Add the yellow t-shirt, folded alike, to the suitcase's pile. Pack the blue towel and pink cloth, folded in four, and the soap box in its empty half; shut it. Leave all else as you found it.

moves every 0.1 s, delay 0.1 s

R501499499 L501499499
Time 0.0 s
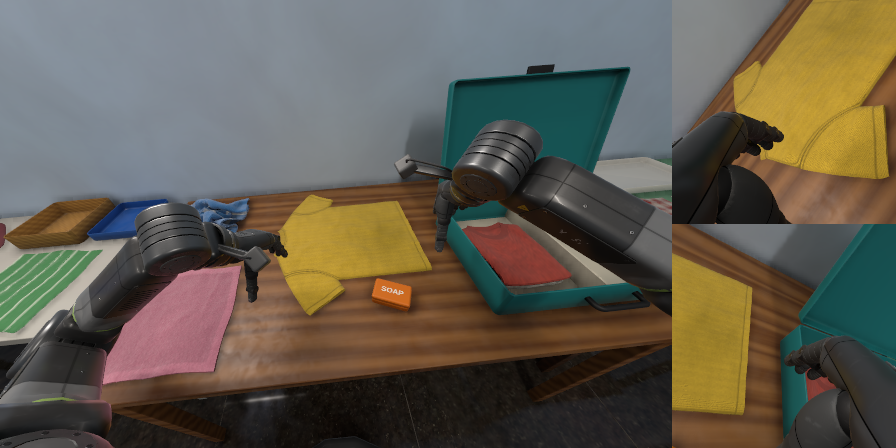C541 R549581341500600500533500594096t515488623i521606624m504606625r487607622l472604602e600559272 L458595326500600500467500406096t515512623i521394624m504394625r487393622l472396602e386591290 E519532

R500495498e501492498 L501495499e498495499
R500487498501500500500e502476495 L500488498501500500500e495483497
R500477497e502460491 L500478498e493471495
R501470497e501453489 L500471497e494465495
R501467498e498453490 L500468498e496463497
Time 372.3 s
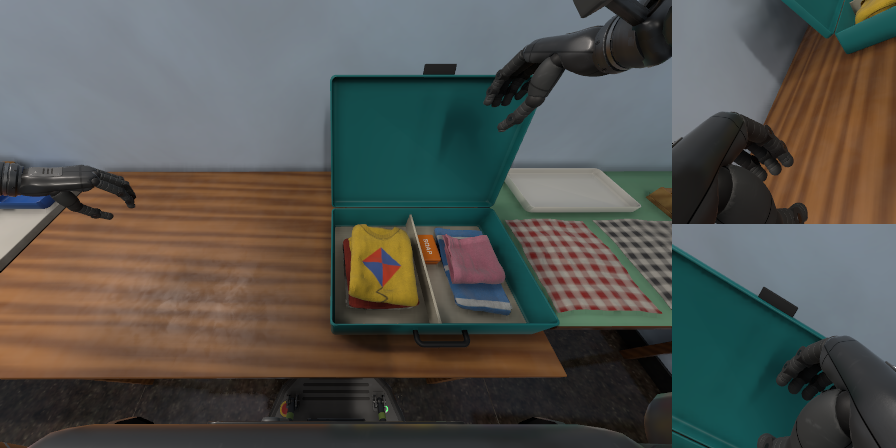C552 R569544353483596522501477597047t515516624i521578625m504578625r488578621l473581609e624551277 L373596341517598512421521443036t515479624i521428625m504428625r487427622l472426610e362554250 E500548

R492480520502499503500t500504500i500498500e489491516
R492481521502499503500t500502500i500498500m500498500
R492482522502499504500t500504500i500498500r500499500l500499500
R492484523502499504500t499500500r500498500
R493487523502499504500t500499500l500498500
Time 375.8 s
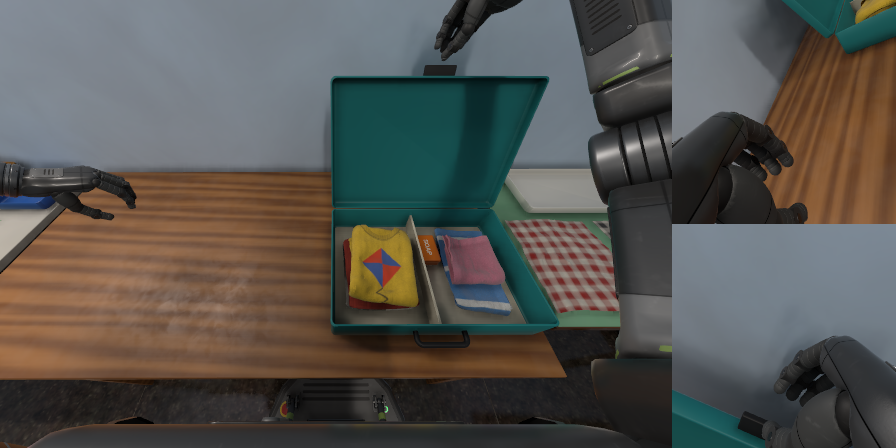C552 R556536399466593511501488599028t515526624i521569625m504570625r488569621l472571609e590538307 L373597341517598512421521443036t515479624i521428625m504428625r487427622l472426610e362554250 E500548

R500507499494500500500t500498500i500501500l500498500
R500507498494500500500t500502500i500499500m500498500l500499500
R500507498494500500500t500499501r500499500l500499500
R501507498494500500500i500499500m500501500
R501507497494500500500t500505499i500497500m500499500
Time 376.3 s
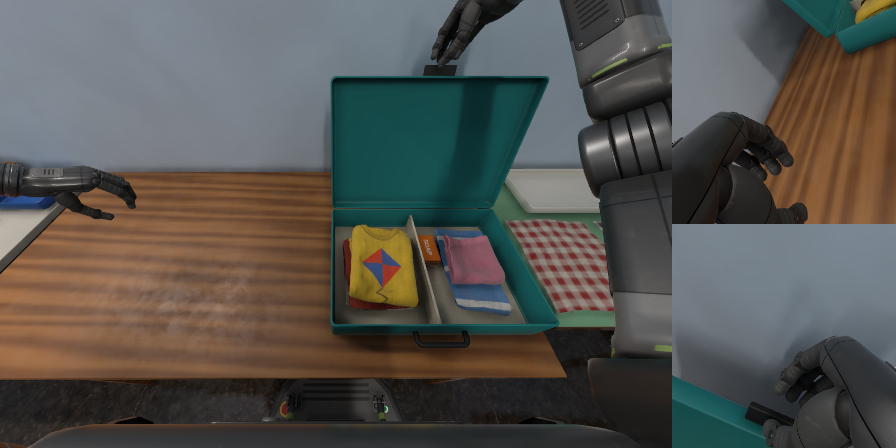C552 R556540398466594500501500600025t515528624i521567625m504569625r488568621l472569609e586537308 L373597341517598512421521443036t515479624i521428625m504428625r487427622l472426610e362554250 E500548

R500506497495500500500t500501500i500500501m499500500
R500505497496500500500t500505499i500498500m500498500
R501504498497500500500t500497501i500501500
R502503498497500500500
R502502498
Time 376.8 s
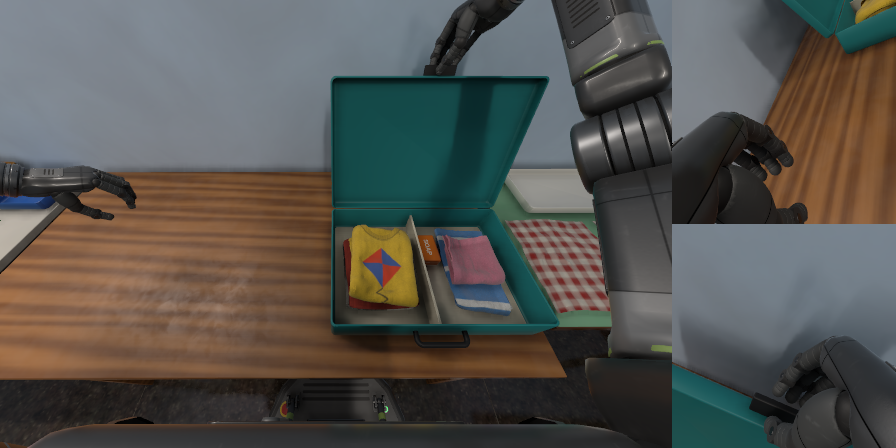C552 R556543397466594495501506600023t515529624i521566625m504567625r488567621l472569609e584536309 L373597341517598512421521443036t515479624i521428625m504428625r487427622l472426610e362554250 E500548

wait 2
Rt500502500i500498500m500498500r499498500l500498500
Rt500504499m499500500
Rt500508498i500496499m500499500r500496500l500496500
Rt500502500i500497500m500496500
Rt500501500i500498500m500499500r500495500l500496500
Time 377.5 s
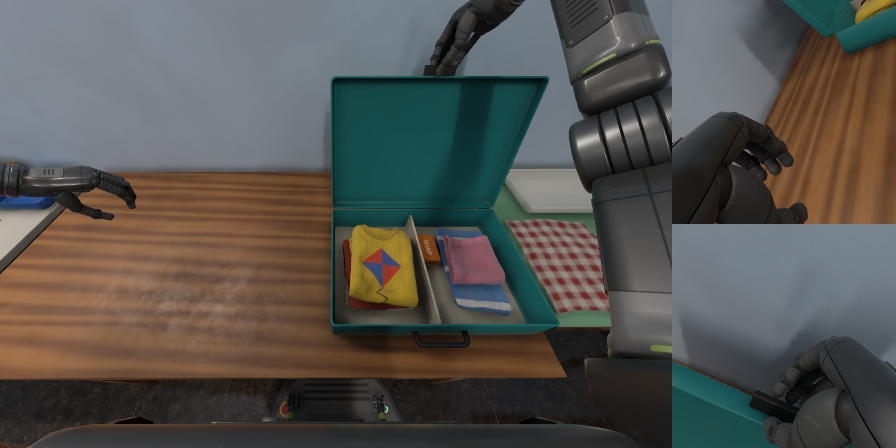C552 R556543397466594494501506600018t515532624i521563625m504566625r487564621l472566610e584536309 L373597341517598512421521443036t515479624i521428625m504428625r487427622l472426610e362554250 E500548

Rt500506498i500497499m500499499
Rt500508498i500496499m500499500r500498500
Rt501512497i500494499m500497500r500498500l500497500
Rt501512497i500495499
Rt501512496m500498499
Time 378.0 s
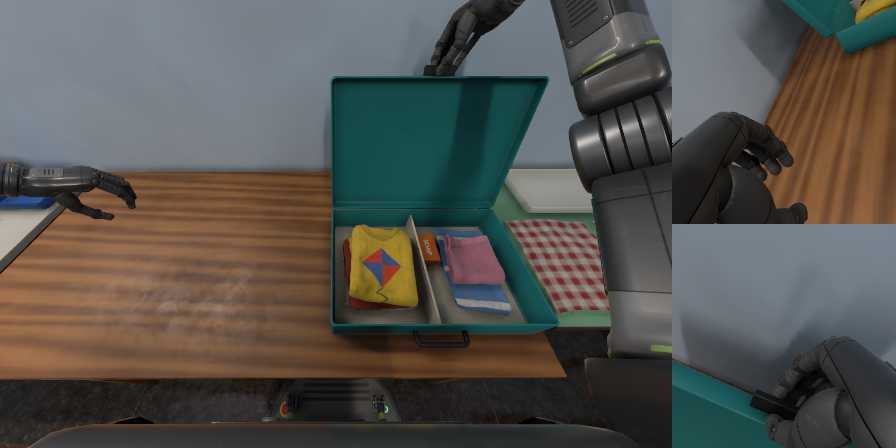C552 R556543397466594494501506600012t515534624i521560625m504562625r487560621l472561609e584536309 L373597341517598512421521443036t515479624i521428625m504428625r487427622l472426610e362554250 E500548

hold
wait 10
R501499497501500500500
R501498494
R501497492502500501500
R501496489502500501500i499494498m500499500r500498500l501499500
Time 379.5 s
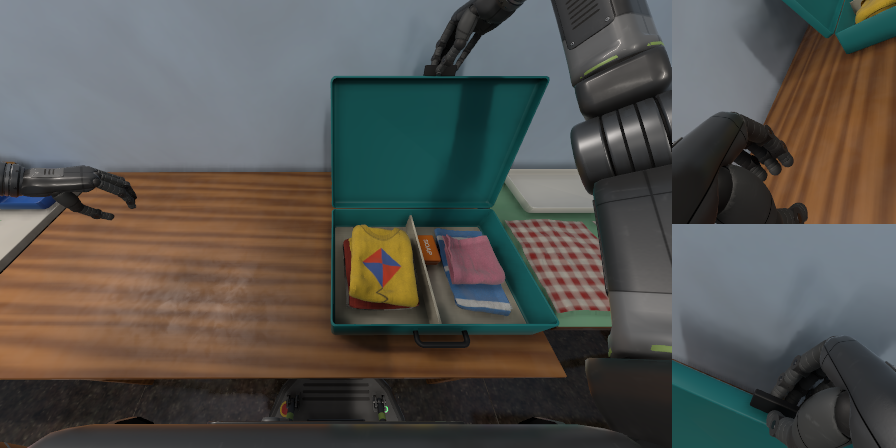C552 R556543396466594495501506600005t516540622i521560625m504561624r487560621l472561609e586537308 L373597341517598512421521443036t515479624i521428625m504428625r487427622l472426610e362554250 E500548

R501495487502500501500e516506493
R501495486502500500500
R501496487503500500500i500494498m500499500
R501496486
R501496485503500501500r501498499l500499500
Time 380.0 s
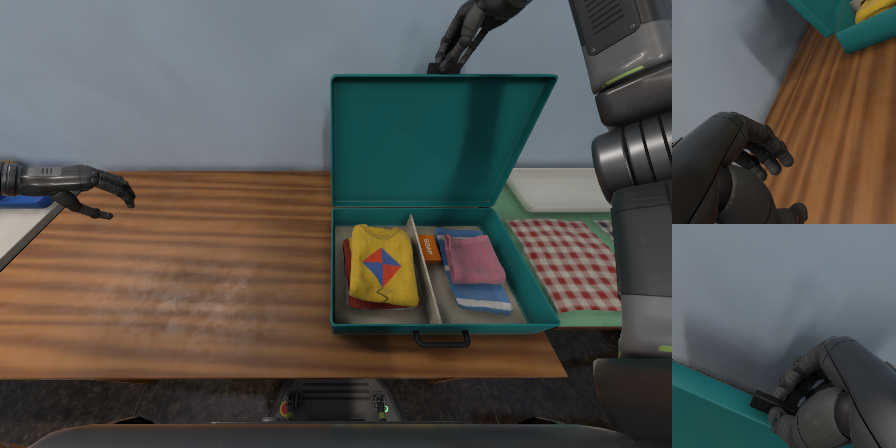C552 R556541391466594499501501600005t515540622i521560625m504560624r487559622l473560609e593540305 L373596341517598512421521443036t515479624i521428625m504428625r487427622l472426610e362553249 E500548

R501495483503500501500t501506498
R501496482503500501500
R501495482503500500500r500499500
R501496481503500500500
R501496481503500500500
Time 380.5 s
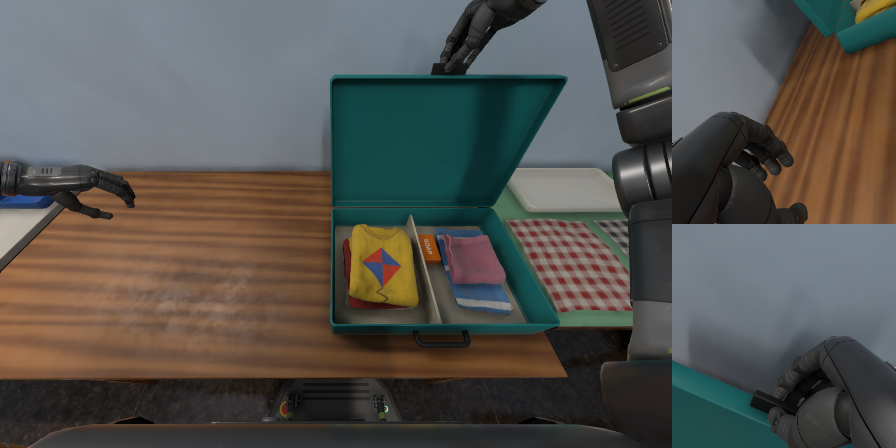C552 R555539383466594505501495600005t516540622i521559625m504560624r488559621l473559610e601543301 L373596341517598512421521443036t515479624i521428625m504428625r487427622l472426610e362553250 E500548

R501496480504500501500
R501497479504500501500
R501497479504500501500
R501498479503500500500t501507498
R501498479504500500500
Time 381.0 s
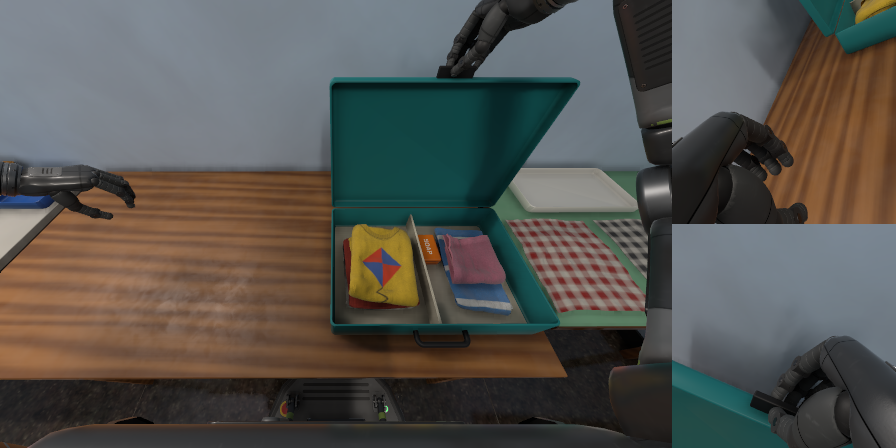C552 R555537375466593511501489599005t515540622i521559625m504560624r488559621l473559610e607547296 L373596341517598512421521443036t515479624i521428625m504428625r487427622l472426610e362553250 E500548

R501498478504500500500m500499500
R501499478504500501500e515504486
R501499477503500501500
R501500477503500501500t501508498l500499500
R501500478504500500500i500494499
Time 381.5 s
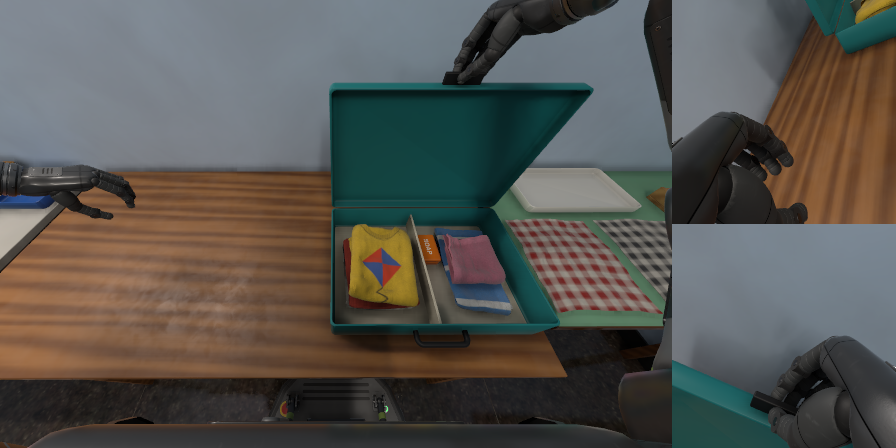C552 R555537364466592518501482598005t515539623i521559624m504559624r488559621l473559610e614549289 L373596341517598512421521443036t515479624i521428625m504428625r487427622l472426610e362554250 E500548

R501501480504500500500
R501501480504500500500t502509497i500493498m500498500l500498500
R501502480503500501500
R500502481503500501500t502510497l501498499
R500502482503499500500m500498499l501498499
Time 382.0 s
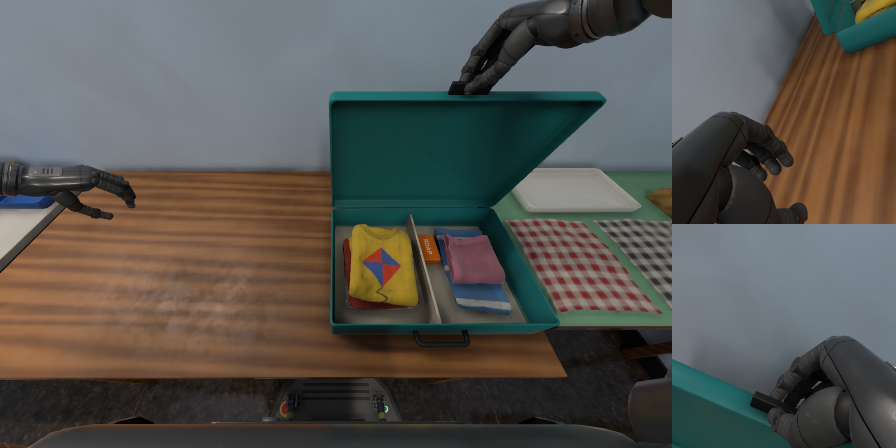C552 R555538355466591523501476597004t515539623i521558625m504559625r488559621l472558610e620552283 L373596341517598512421521443036t515479624i521428625m504428625r487427622l472426610e362554250 E500548

R500503482503499500500t502511496
R500503483503500500500l500499500
R500503484503500500500
R500503485503500501500
R500503486503500501500l501499500
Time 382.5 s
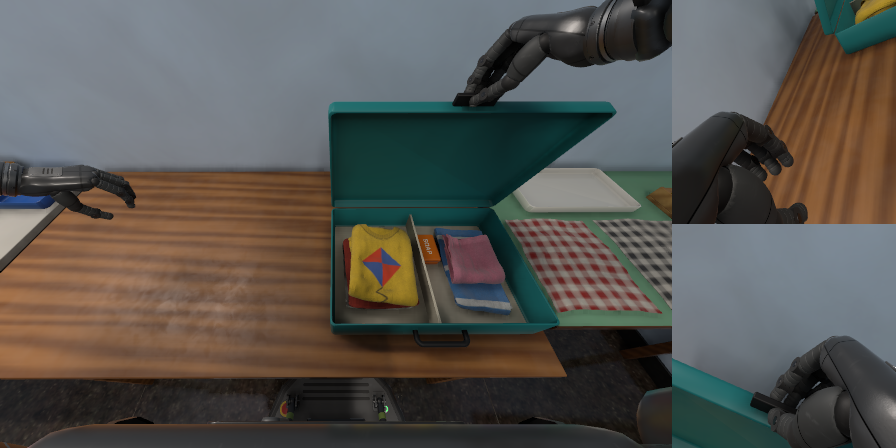C552 R555539347466590529500469595004t515539623i521558625m504559624r488559621l472557609e624553277 L373596341517598512421521443036t515479624i521428625m504428625r487427622l472426610e361554250 E500548

R500503487
R500503488502500500500
R500503489502500500500t502512496
R500503490
R500502492501500501500
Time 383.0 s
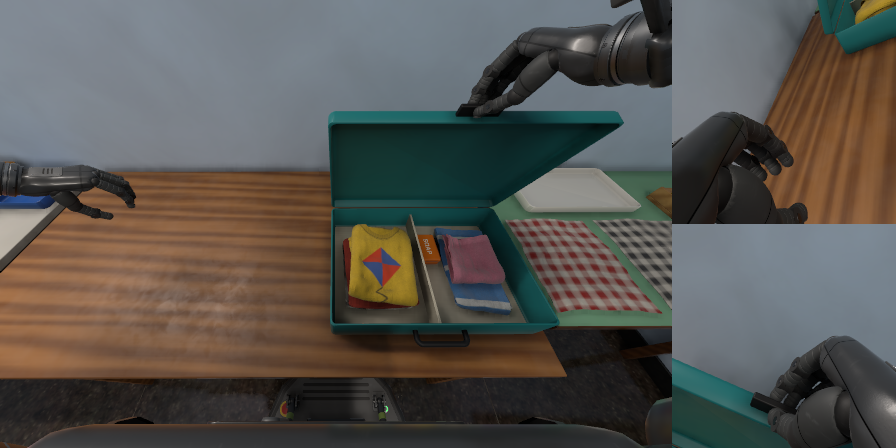C552 R555541341467588533501466594004t515539623i521558625m504559624r488559621l472557610e627554271 L373596341517598512421521443036t515479624i521428625m504428625r487427622l472426610e361554250 E500548

R500502493501500501500
Rt503512495
hold
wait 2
R500500501r499499500
R500500502 B499500500
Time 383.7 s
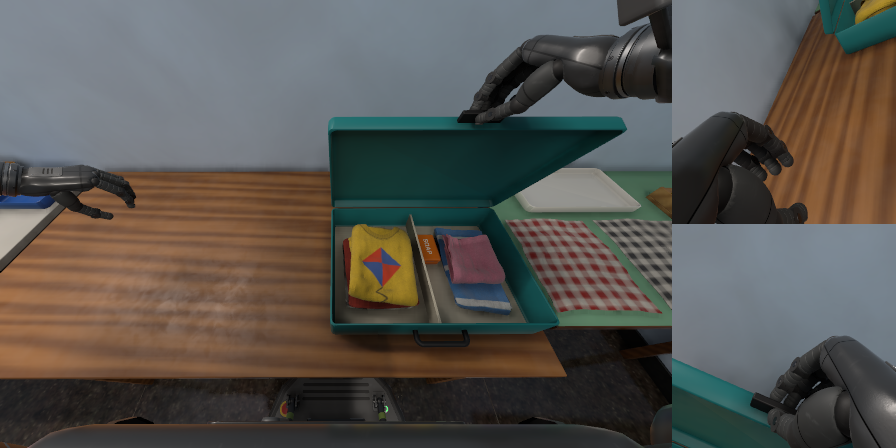C552 R555541340466588534501464593004t515539623i521557625m504558624r488559621l472557610e628554269 L373596341517598512421521443036t515479624i521428625m504428625r487427622l472426610e361554250 E500548

R500500504 B497500500
R501500505 B495500500
R501500506t504513496 B494500500
R501500506 B494500500
R501500508t504513495 B493500500
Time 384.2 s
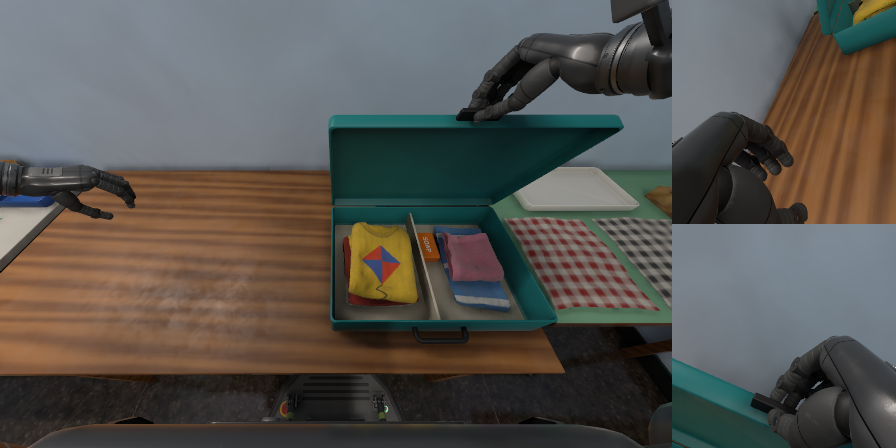C552 R555541342466588534500465594004t515539624i521557625m504558624r487559621l472557610e627554271 L373596341517598512421521443036t515479624i521428625m504428625r487427622l472426610e362554251 E500548

R500500510 B492500500
R500500511 B491500500
R500500511e497500506 B490500500
R501500512i500495499e497499505 B489500500
R501500514r500500501e497500506 B488500500
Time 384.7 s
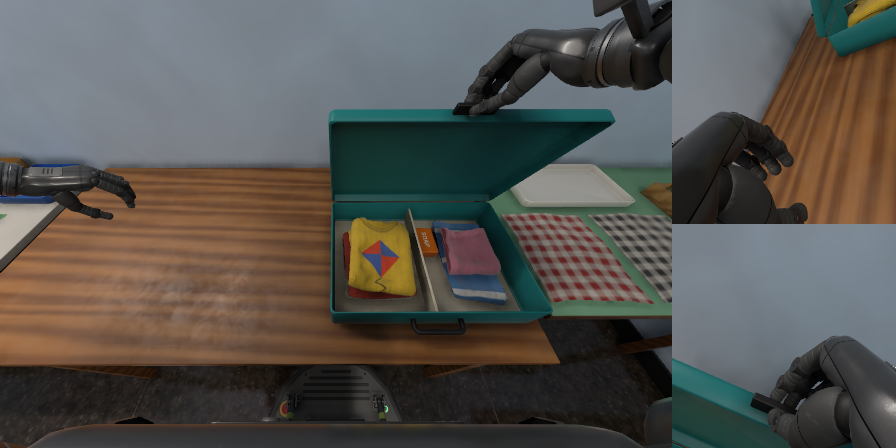C552 R555541347466588533500465594004t515539623i521558625m504558624r487559621l472557610e626555274 L373596341517598512421521443036t515479624i521428625m504428625r487427622l472426610e362554250 E500548

R501500515 B487500500
R500500516t504514495i499494498r500499500l501499499 B486500500
R500501516 B485500500
R500501517 B485500500
R500500517l501500500 B484500500
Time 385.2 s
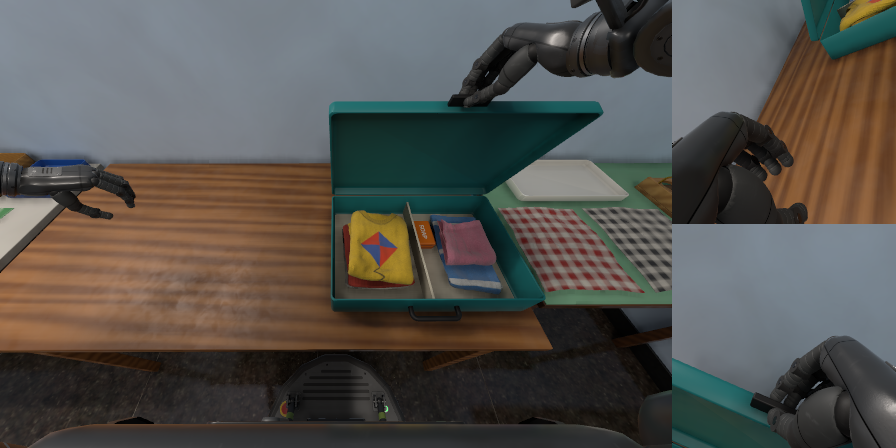C552 R555541356466588534500465594004t515539623i521557625m504558624r487559621l472557609e623555279 L373596341517598512421521443036t515479624i521428625m504428625r487427622l472426610e362554251 E500548

R500500518l501501500 B484500500
R500500519 B484500500
R500500519 B483500500
R500500520 B482500500
R500501519 B483500500
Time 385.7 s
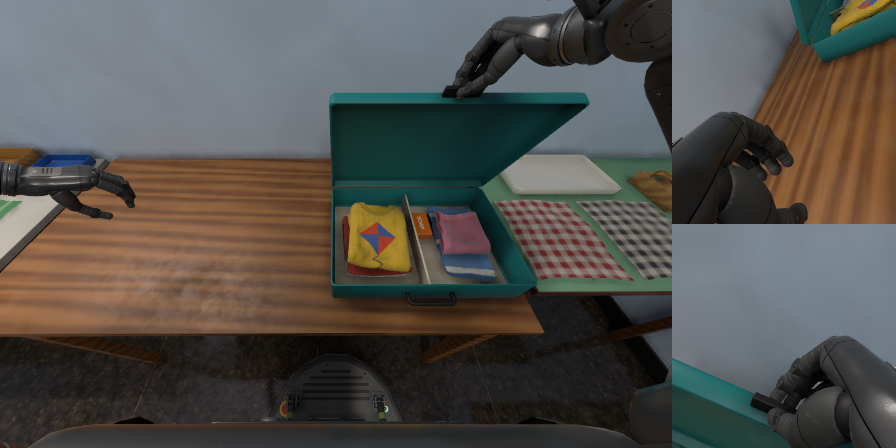C552 R555541364466588533500465594004t515539623i521558625m504559624r487559621l473558609e619555283 L373596341517598512421521443036t515479624i521428625m504428625r487427622l472426610e362554250 E500548

R501501520 B483500500
R501501520 B483500500
R500501521 B482500500
R500501520 B482500500
R500501519 B483500500
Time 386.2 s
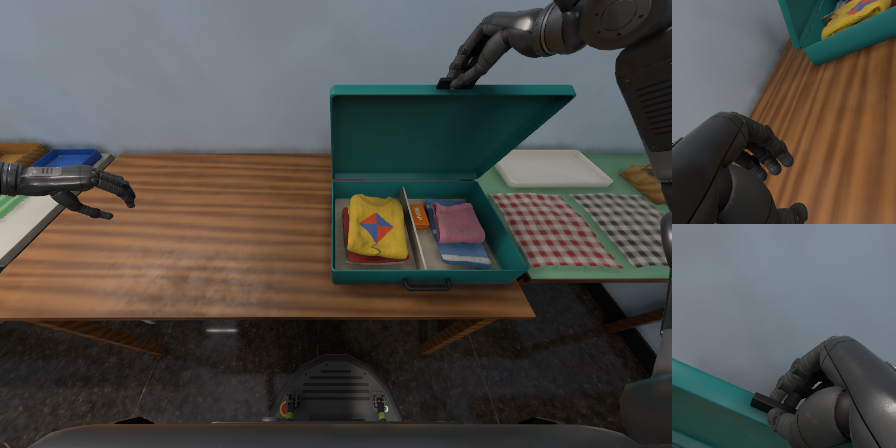C552 R555541373466588534500465594004t515539623i521558625m504559624r487559621l473558609e615555289 L373596341517598512421521443036t515479624i521428625m504428625r487427622l472426610e362554250 E500548

R501501519 B483500500
R501501520 B483500500
R501501519 B484500500
R501501518 B485500500
R500501517m500499500r500500501 B485500500
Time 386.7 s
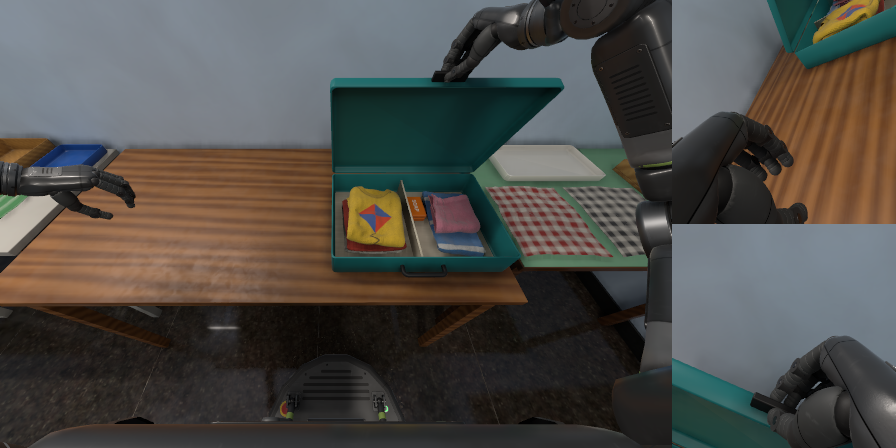C552 R555541383466588533500465594004t515539623i521558625m504559624r487559621l473558609e611555294 L373596341517598512421521443036t515479624i521428625m504428625r487427622l472426610e362554251 E500548

R500501517 B485500500
R500501516 B486500500
R501501515 B487500500
R501501514e494496505 B488500500
R500501513 B489500500
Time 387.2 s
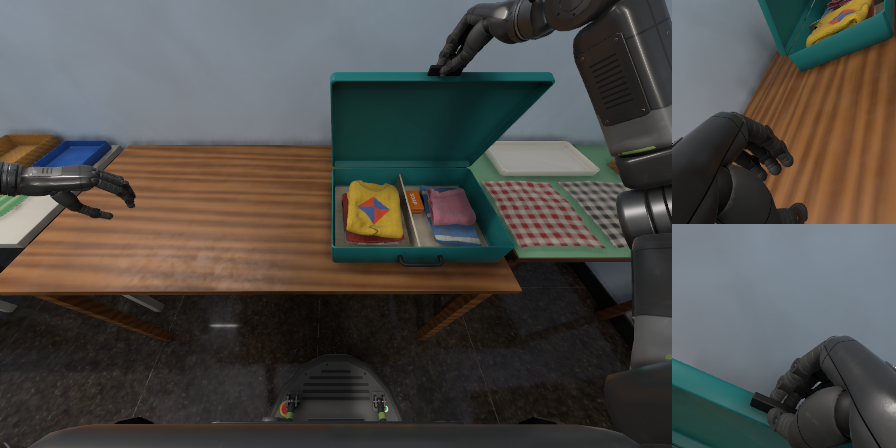C552 R556541390466588534501465593004t516539623i521558625m504559625r488559622l473558609e607553297 L373596341517598512421521443036t515479624i521428625m504428625r487427622l472426610e362554250 E500548

R500501512 B490500500
R501501512 B491500500
R501501510 B491500500
R501502509 B492500500
R500502507 B494500500
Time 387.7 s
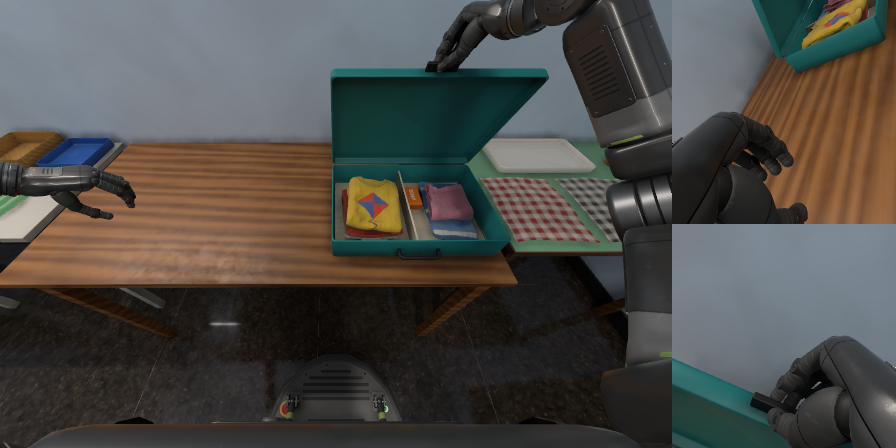C552 R556541395467588534501464593004t516539623i521558625m504559625r488559622l473558609e604552299 L373596341517598512421521443036t515479624i521428625m504428625r487427622l472426610e362554250 E500548

R501502506 B495500500
R501502505 B496500500
R501502504 B497500500
hold
hold
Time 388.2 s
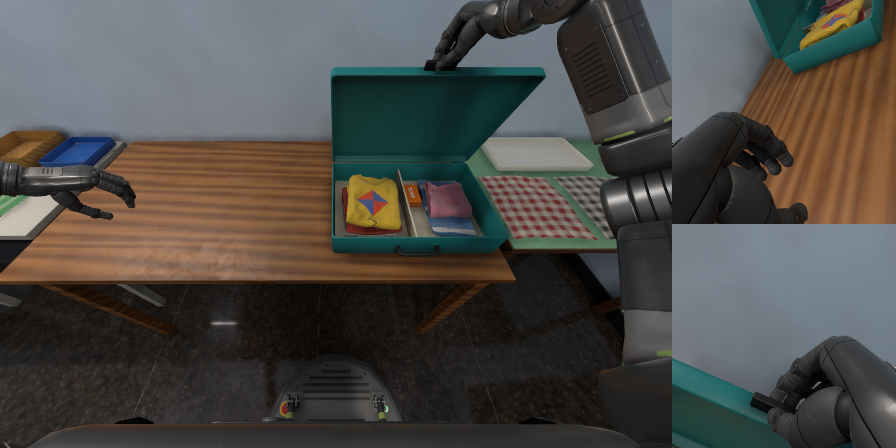C552 R556541397467588534501464593004t516539623i521558625m504559625r488559622l473558609e602552301 L373596341517598512421521443036t515479624i521428625m504428625r487427622l472426610e362554250 E500548

R501502501
hold
hold
R501500499500500500500
R501500497
R501501495499500501500
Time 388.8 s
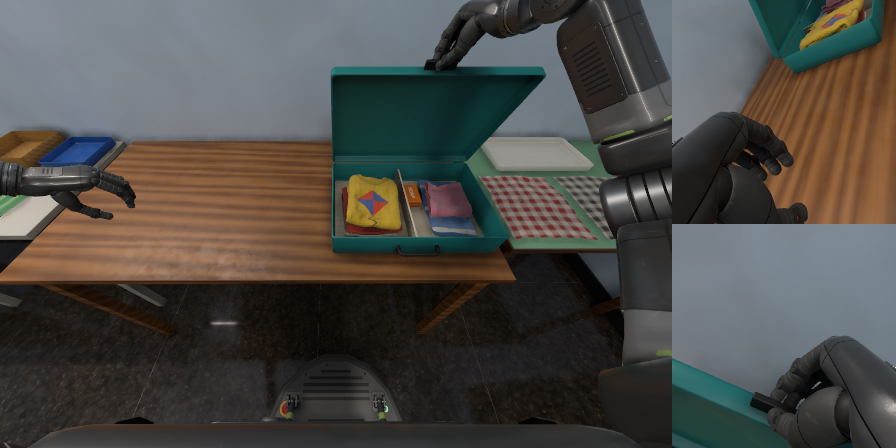C552 R556541397467588534500464593004t516540623i521558625m504559625r488559622l473558609e602552300 L373596341517598512421521443036t515479624i521428625m504428625r487427622l472426610e362554250 E500548

R501502492500500502500
R501503491
R501504490501500501500
R501504489501500501500
R501504489502500501500
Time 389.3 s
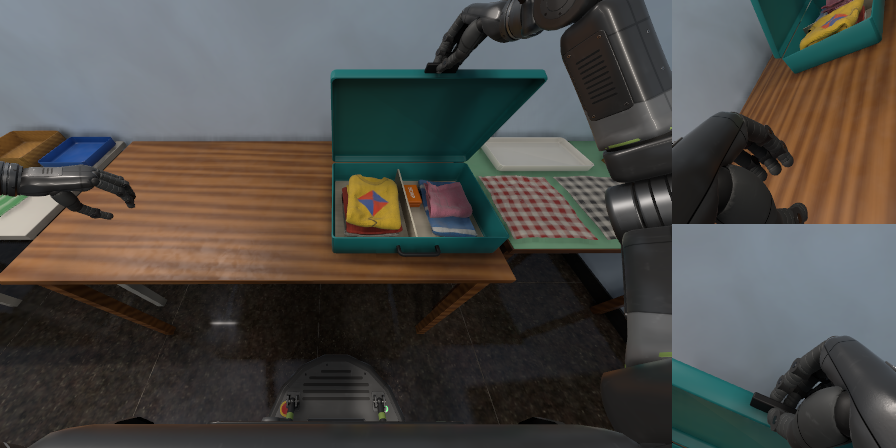C552 R556542394466587535501463593004t516539623i521558625m504559625r488559622l473558609e606554298 L373596341517598512421521443036t515479624i521428625m504428625r487427622l472426610e362554250 E500548

R501504489502500501500
R501505488502500501500
R501505487502500501500
R501506487502500501500
R501506487502500501500
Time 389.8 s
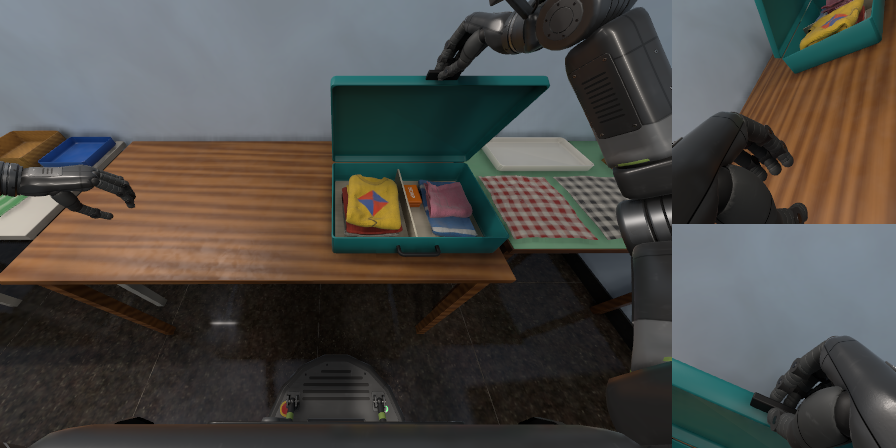C552 R556544388467586539501459591004t516539623i521558625m504559625r488560622l473558609e610558293 L373596341517598512421521443036t515479624i521428625m504428625r487427622l472426610e362554250 E500548

R501507486502500501500t502514494i500494498m500498499r499500500l499500500
R501507486502499501500
R501508485503499501500
R501508485503500501500l500499500
R501509485503500501500t503514495r500501501
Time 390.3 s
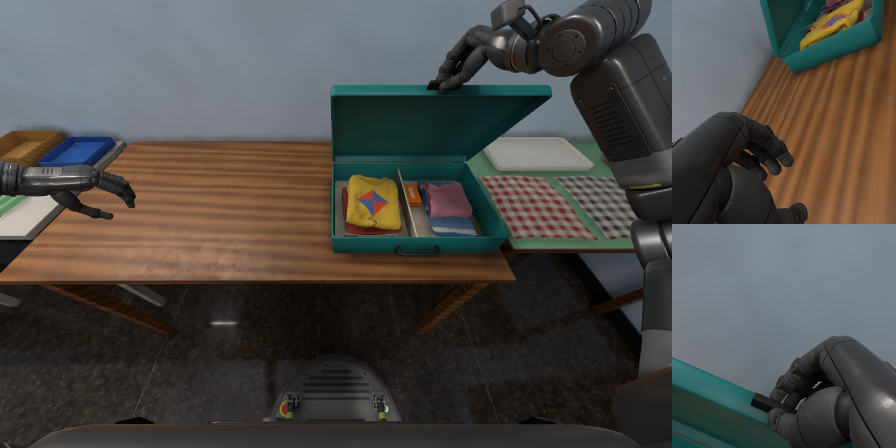C552 R555547382466584543500454589004t515539623i521558625m504559625r487560621l472558609e615561288 L373596341517598512421521443036t515479624i521428625m504428625r487427622l472426610e362554250 E500548

R501509485503500501500
R501510484503500500500
R501510484503500500500
R501511484503500501500
R501511484503499501500
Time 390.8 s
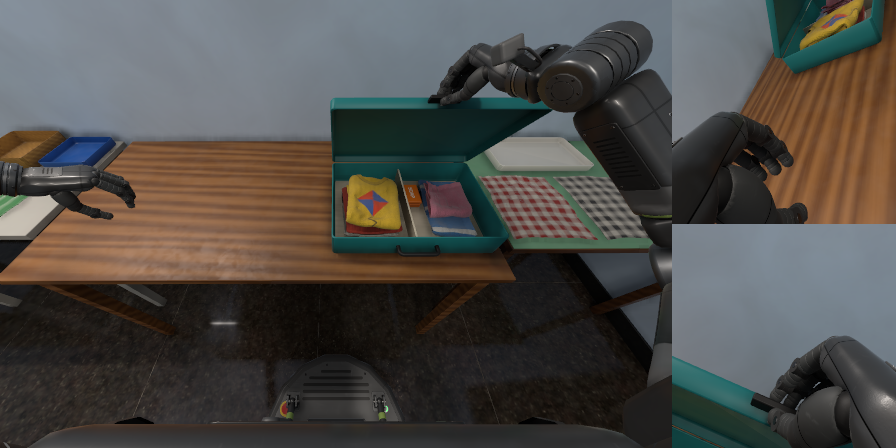C552 R555551374467580549501448585004t515539624i521558625m504559625r487560622l472558609e620565280 L373596341517598512421521443036t515479624i521428625m504428625r487427622l472426610e362554250 E500548

R501512484503499501500
R501512485503500501500i500495498l501499500e511503482
R501513484503500501500
R500514484503500501500
R500514484504499501500
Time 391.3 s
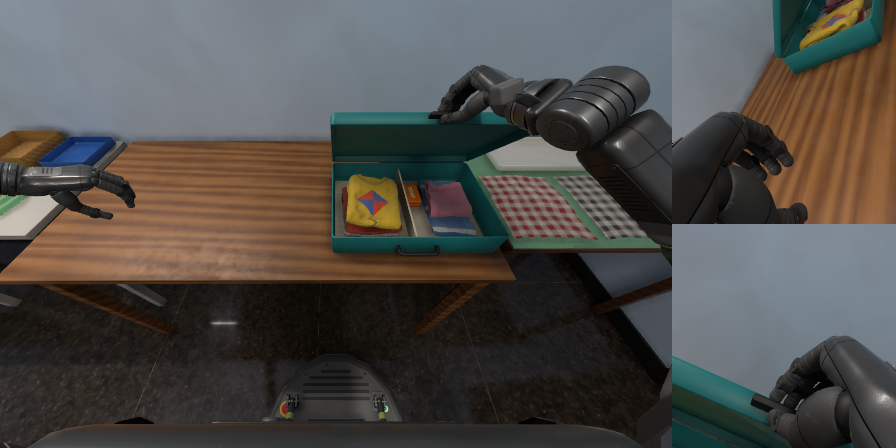C552 R555556367467578554500443582004t515539624i521557625m504559625r487561622l472557609e625567271 L373596341517598512421521443036t515479624i521428625m504428625r487427622l472426610e362554250 E500548

R501515485504499501500l500499500
R501515485504500501500t504515494
R501516486503500501500
R501516486503500501500
R501517486503499501500
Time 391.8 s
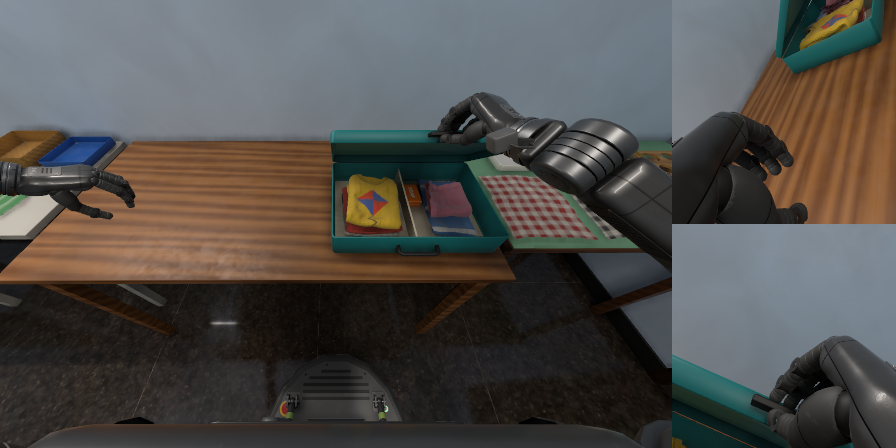C552 R555564359467573560500436577005t515538624i521557625m504559625r488561622l472557610e629569262 L373596341517598512421521443036t515479624i521428625m504428625r487427622l472426610e362554250 E500548

R501518486504499501500
R500518487504500501500
R500519488504500502500i499496499l500499500
R500519488503500502500t503515494
R501519488503499501500
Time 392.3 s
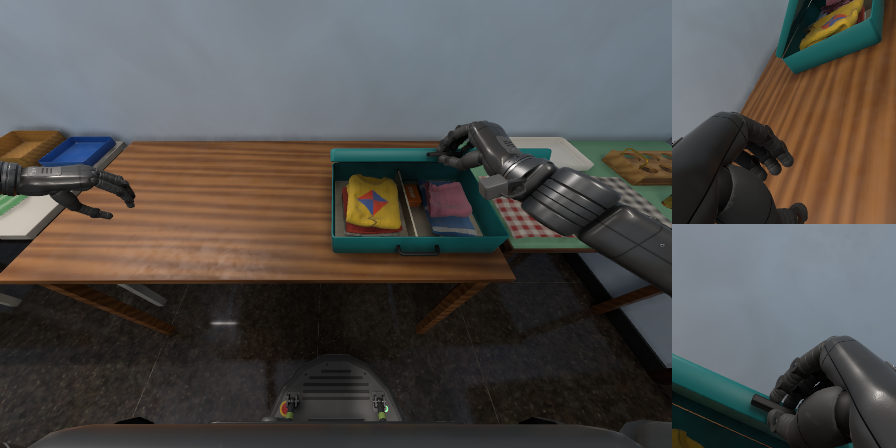C552 R555572352467568566501431572005t515538624i521557625m504559625r487561622l472556610e631570253 L373596341517598513421521443036t515479624i521428625m504428625r487427622l472426610e362554250 E500548

R500519489503499501500
R500519490504499501500
R500520491504499501500
R500520491503499501500i500497499
R500520491503499502500m500499500r499501501
